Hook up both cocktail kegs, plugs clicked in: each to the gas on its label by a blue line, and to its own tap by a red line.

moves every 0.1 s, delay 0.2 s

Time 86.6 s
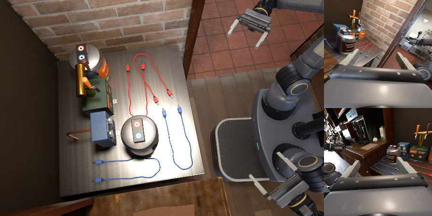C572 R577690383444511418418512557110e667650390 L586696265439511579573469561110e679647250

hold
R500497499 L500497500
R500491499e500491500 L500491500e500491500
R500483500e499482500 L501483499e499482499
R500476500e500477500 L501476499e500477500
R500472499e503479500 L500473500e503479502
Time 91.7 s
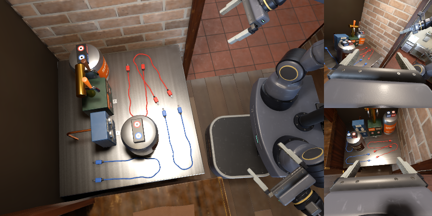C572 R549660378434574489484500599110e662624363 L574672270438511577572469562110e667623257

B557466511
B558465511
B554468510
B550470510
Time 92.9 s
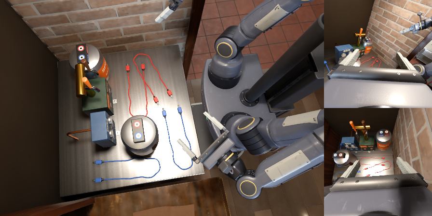C572 R490661398435574485477500597110e605624390 L522672292433511573567469567110e617624285

hold
hold
hold
L493499499
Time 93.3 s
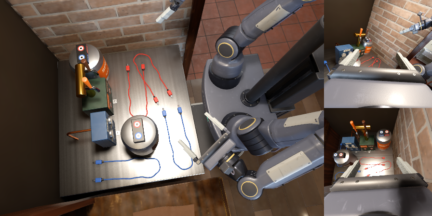C572 R491660397435574485477500597110e605624390 L523672292433511573567469567110e617623285

L485501498498500499500
L476514500493501497500
L471527504487502494500
L469533506484504493500
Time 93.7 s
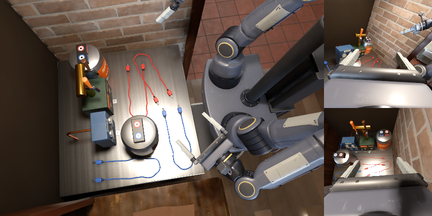C572 R491660397435574485477500597110e605624390 L520673291433512573567469567110e615623283

L467534507483506493500
L467532506484508494500
L467530505484511495462
L467528504485513496500
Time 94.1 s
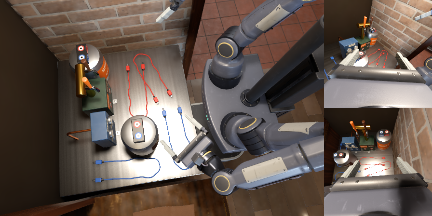C572 R491660397435574485477500597110e605624390 L507685293439533572569477569110e603621271

L468526503487515497500
L472524503489516499500
L475523503490517501500
L477522503491517501500
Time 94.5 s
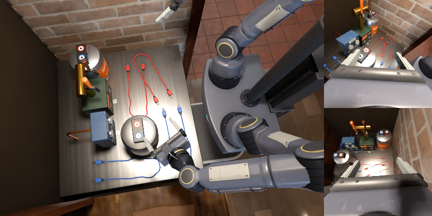C572 R490661397435574485477500597110e605624390 L493697295456552573580486558097e584624258

L479522503492518502500
L481522503493517503500
L484522503493517503500
L486523503494514503500
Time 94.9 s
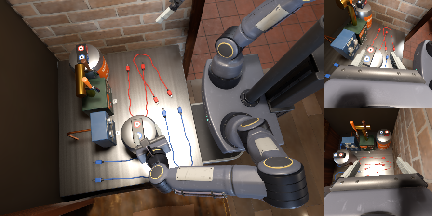C572 R490661397435574485477500597110e605624390 L482707296475561575593493537072e564630251

L488524503496510503500
L491523503
L494519503
L497511502500500500500
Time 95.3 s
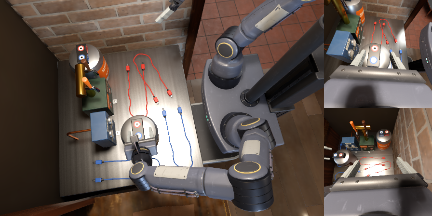C572 R490661397435574485477500597110e605624390 L475719297488567574599500516072e548639249

hold
hold
hold
hold
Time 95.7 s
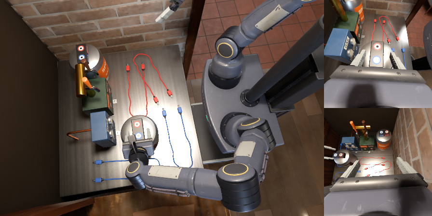C572 R490661397435574485477500597110e605624390 L474723298488567574599500516072e545640248

hold
hold
L502498501
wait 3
L499506504
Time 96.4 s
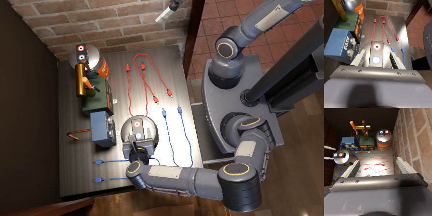C572 R490661397435574485477500597110e605624390 L474723298488567574599500516072e546640248

L497512508
L497516510
L499517509499500501500
L500516508
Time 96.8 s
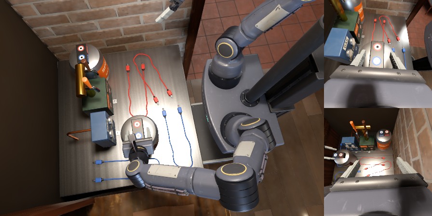C572 R490661397435574485477500597110e605624390 L473725299488567574599500516072e544641248

L500513506
L501507504
hold
L501500500
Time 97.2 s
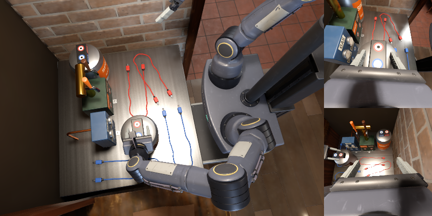C572 R490661397435574485477500597110e605624390 L472732303488567573599500516072e540644248

L501500500500500500460
L501500500500500500460
L501499500500500500460
hold
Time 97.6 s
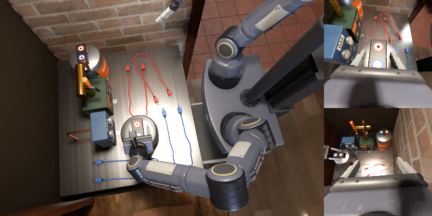C572 R490661397435574485477500597110e605624390 L472733303488567573599500516072e540645248

hold
L501499501500500500460
L501499501500500500460
L501499501500500500490
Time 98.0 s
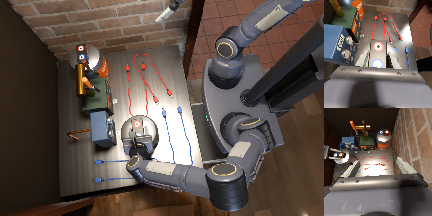C572 R490661397435574485477500597110e605624390 L472733303488567573599500516048e540645248

L501499501500500500490
L501499501500500500490
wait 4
L507497497
L513495494
L522494489
L528494485
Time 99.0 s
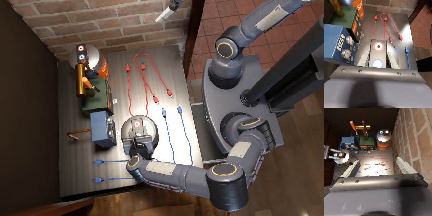C572 R490661397435574485477500597110e605624390 L472733303487567573599500517048e540644248

L531495481
L531494480
L533496479
L531494481
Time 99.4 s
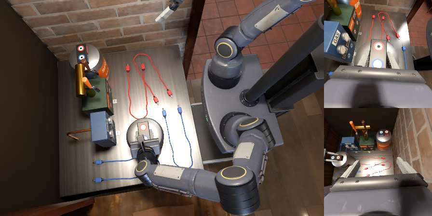C572 R490661398435574485477500597110e605624389 L480732299486567573599501517048e547641246

L532496480
L531494480
L531495480
L530494481
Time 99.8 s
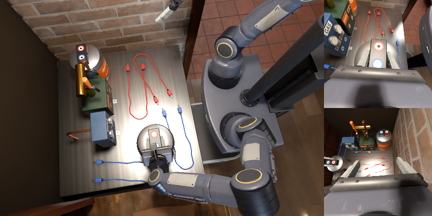C572 R490661397435574485477500597110e605624389 L492733292487567573599501517048e555638244

L526494484
L522494487
L519495488
L516494490
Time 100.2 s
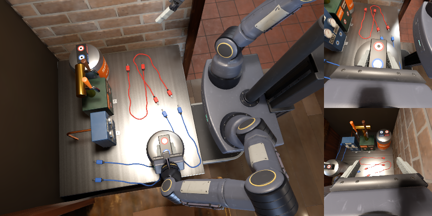C572 R490661397435574485477500597110e605624389 L502733285487567573599501517048e563635244

L510494494
hold
hold
hold
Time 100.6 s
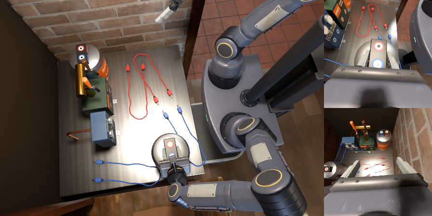C572 R490661397435574485477500597110e605624389 L508733282488567573599500517048e566634245

L502496499500500500516
L501499500
hold
L500500500
hold
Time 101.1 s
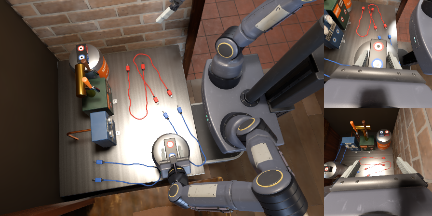C572 R491660397435574485477500597110e605624389 L508733282488567573599500517064e566634244

hold
hold
hold
L502492493
L503483485
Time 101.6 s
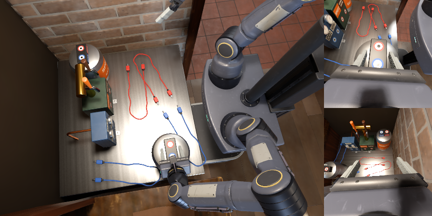C572 R490661397435574485477500597110e605624390 L508733282488567573599500517064e565634244

L501473478500498500500
L495468478500494500476
L479475485501488500500
L463488496501483499500
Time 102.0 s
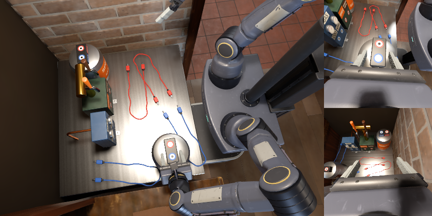C572 R490661397435574485477500597110e605624390 L508725275486567572598500519064e569632246

L455502502501481499500e488507493
L454509504501480499500
L456514504500480499500
L456517505500480499500
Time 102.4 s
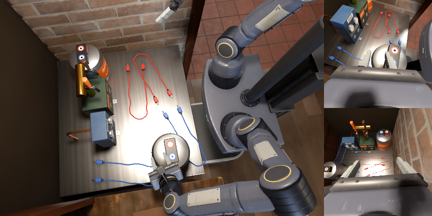C572 R490661397435574485477500597110e605624390 L493722273470567568591498542040e569631247

L457520505500480499500
L458522503499480498500
L459524502499479498500
L461524502498480498500
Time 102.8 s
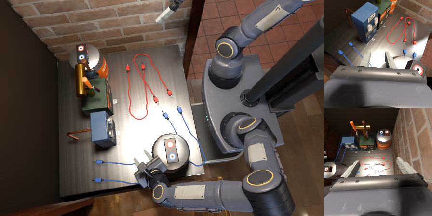C572 R490661397435574485477500597110e605624390 L474729274454568557575496565040e560636244

L461526501498480498500
L461527500498480498500
L463529499497480497500
L464530498497480497500
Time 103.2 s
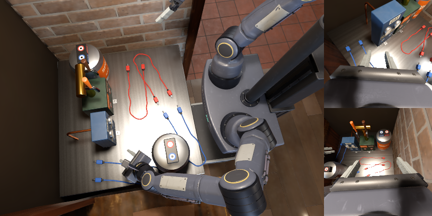C572 R490661397435574485477500597110e605624390 L457740274442571541554495584040e548642245

L465531497497480498500
L467533495497480498500
L468534494496481498500
L468535493496482498500
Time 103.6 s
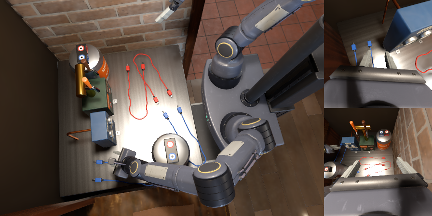C572 R490661397435574485477500597110e605624390 L442753273436574522528496596040e533650249

L471532495497487498500
L476527496499493499500
L481521498499497500500
L486515498
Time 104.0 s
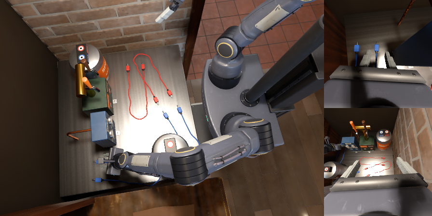C572 R490661397435574485477500597110e605624390 L429766270436577505507500600040e518660261

L492507500
L498502500
hold
hold
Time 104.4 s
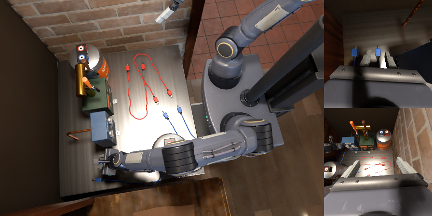C572 R490661397435574485477500597110e605624389 L423772270436577503506500600040e512667267

hold
L498507501500499500500
L496514501
L494519501501499499500
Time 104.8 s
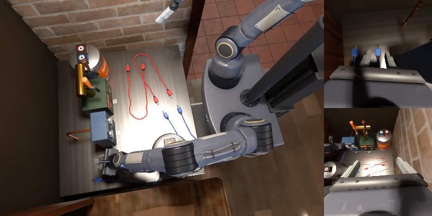C572 R490661397435574485477500597110e605624390 L423773270436577503505500600040e512668267

L494518500
L495515502
L497511500
L499506500
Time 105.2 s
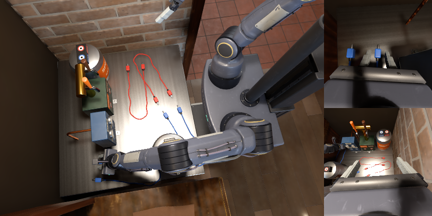C572 R490661397435574485477500597110e605624390 L421780270437577503504499600040e509674269

hold
hold
L501499500500500500460
hold
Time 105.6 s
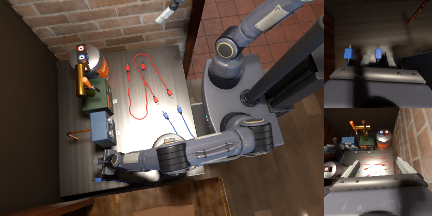C572 R490661397435574485477500597110e605624390 L420782270437577503504499600040e508677269

hold
hold
hold
hold
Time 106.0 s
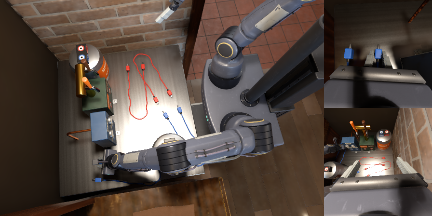C572 R490661397435574485477500597110e605624390 L420782270437577503504499600019e508677269

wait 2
L503488500
L507477500
L516466502
L526460506
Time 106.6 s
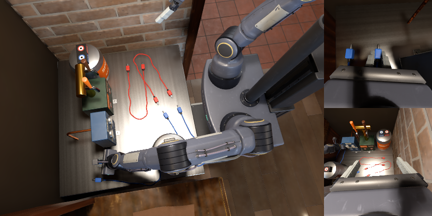C572 R490661397435574485477500597110e605624390 L421780270436577503504499600019e508675269

L535460510501498499500
L542463515503496498500
L546470520506491496500
L546476524507487495500e523462523
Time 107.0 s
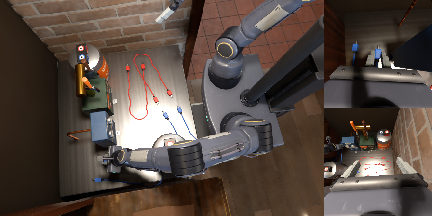C572 R490661397435574485477500597110e605624390 L434762274437578503501498600019e520655265

L545481529505487495500e520467528
L544486534502489496500e518474523
L540494539498492497500e510485520
L532501544494496499500e500494524
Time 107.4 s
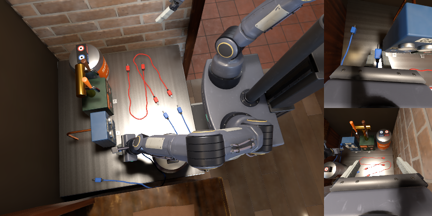C572 R490661398435574485477500597110e605624390 L450754284441581499485491599019e527644271

L519510548490500502500e487506534
L506517549488503504500
L491523545489503504500
L480525539492503503500
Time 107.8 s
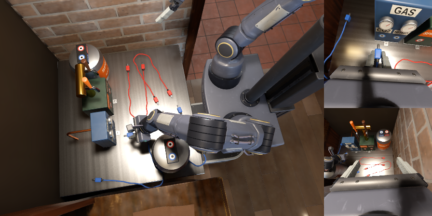C572 R490661397435574485477500597110e605624390 L461756302441580488482501598019e528641281

L476524528
L477520516
L479512506500500500500
L483505500
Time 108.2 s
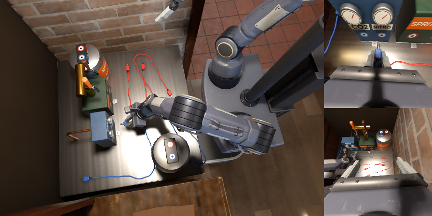C572 R490661398435574485477500597110e605624390 L453766317438577482485510598019e517652297

L490501498
L497500499
hold
L501499500
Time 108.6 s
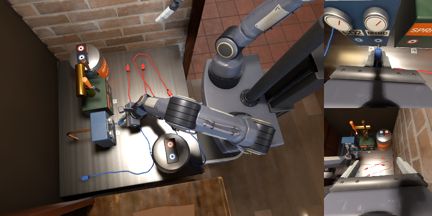C572 R490661398435574485477500597110e605624390 L446769317438577482485511598019e514658299

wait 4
L501499499
hold
hold
hold
L498499498
L496499497
L494500497
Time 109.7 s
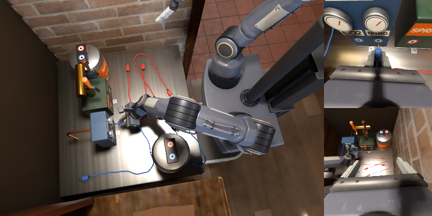C572 R490661398435574485477500597110e605624390 L446769317438577482485510598019e514658299

L494500498
L494499498
L494498499
L496499499
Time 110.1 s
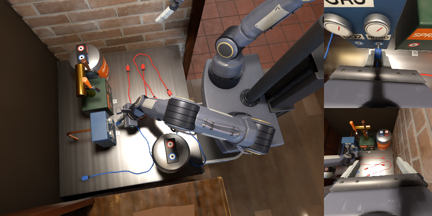C572 R490661398435574485477500597110e605624390 L443769316438577482485510598019e513659298

hold
hold
hold
L495499498
L491499497
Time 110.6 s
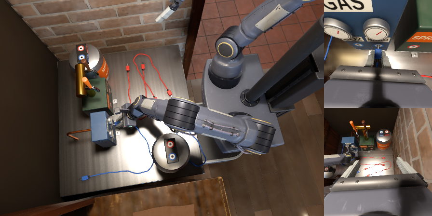C572 R490661398435574485477500597110e605624390 L442769316438577482485510598019e513659298

L488499497
L489499497
L489499497
hold
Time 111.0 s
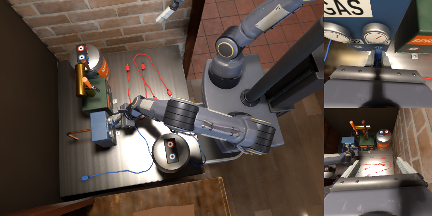C572 R491661398435574485477500597110e605624390 L441769316439577482485510598019e513660298

hold
L486500496
L482500495
L484500496
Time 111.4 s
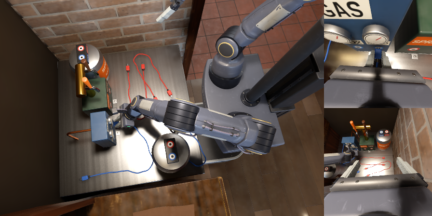C572 R491660398435574485477500597110e605624390 L440769316440578482485511598019e512661297

hold
hold
L492499497
L499499498
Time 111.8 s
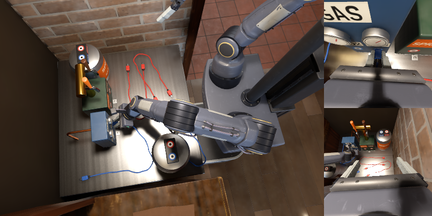C572 R491660398434574485477500597110e605624390 L439769316440578482485510598019e512661297

L502499499
L503499499
hold
hold
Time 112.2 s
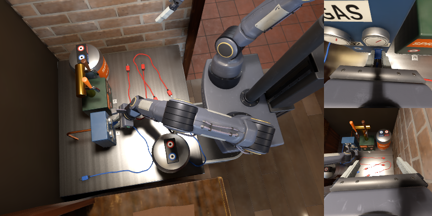C572 R490661398435574485477500597110e605624390 L439769316439577482485510598019e512660297

L501499499500500500515
hold
L500499500
hold
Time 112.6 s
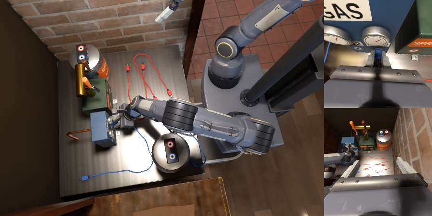C572 R490661398435574485477500597110e605624390 L439769316439577482485510598019e512660298

hold
hold
hold
hold
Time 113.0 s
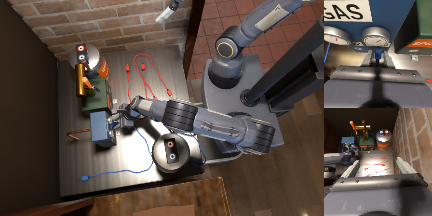C572 R490661398435574485477500597110e605624390 L439769316439577482485510598034e512661298

L508492499
L515482498
L522471492e518471493
L527466483501498500506e524465487
L530462475501496500500
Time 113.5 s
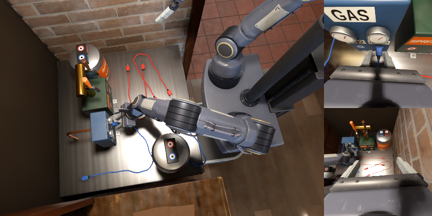C572 R490661398435574485477500597110e605624390 L443764316438577482485510598034e514657297

L528461470502495500500
L522464464502495500500
L515468457502495500500
L504475451502495500500
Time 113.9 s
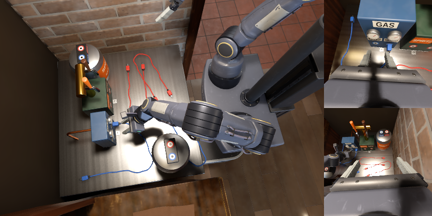C572 R490661398435574485477500597110e605624390 L454748305439577481480508598040e526642289

L492484449502496500500
L480494450501497500500
L472503454501497501500
L466511458501498501500
